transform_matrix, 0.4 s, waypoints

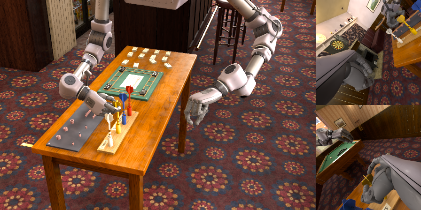R 275 -51 147, -69 57 -45, 70 69 -18, 18, tips 16 23 109, 23 70 110, 5 43 73, -11 40 65, -27 37 59. L 350 301 213, 43 -6 -90, -55 78 -31, 12, tips 15 -33 124, 22 -61 125, 5 -60 125, -11 -40 66, -27 -38 59. Base. Camera 1405 571 940, -79 -31 -52, -38 93 2
right matrix: -0.205 0.696 -0.688 0.275 0.435 0.694 0.573 -0.051 0.877 -0.181 -0.446 0.147; gripper: 0.018; thumb: 0.016 0.023 0.109; index: 0.023 0.070 0.110; middle: 0.005 0.043 0.073; ring: -0.011 0.040 0.065; little: -0.027 0.037 0.059
left matrix: -0.722 -0.546 0.425 0.350 -0.625 0.778 -0.062 0.301 -0.297 -0.310 -0.903 0.213; gripper: 0.012; thumb: 0.015 -0.033 0.124; index: 0.022 -0.061 0.125; middle: 0.005 -0.060 0.125; ring: -0.011 -0.040 0.066; little: -0.027 -0.038 0.059
base: 0.000 0.000 0.000

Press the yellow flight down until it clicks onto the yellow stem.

right matrix: -0.262 0.708 -0.656 0.278 0.453 0.690 0.564 -0.054 0.852 -0.150 -0.501 0.176; thumb: 0.016 0.024 0.108; middle: 0.005 0.043 0.074; ring: -0.012 0.041 0.065; little: -0.027 0.037 0.060
left index: 0.021 -0.060 0.125
